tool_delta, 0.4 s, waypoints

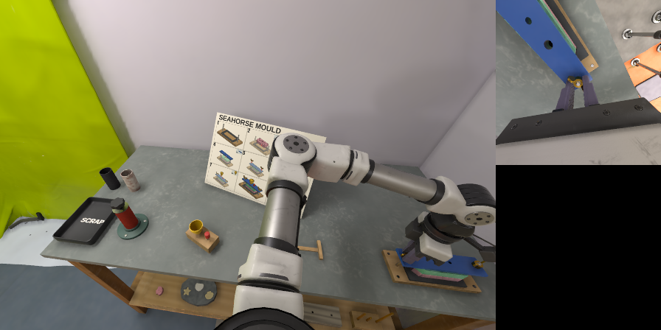R 439 538 246, -1 100 1, -50 1 -86, 17. Base. Camera 620, 0 66 75, 100 0 0

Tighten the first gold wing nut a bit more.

R500501500500500503523 B500500500
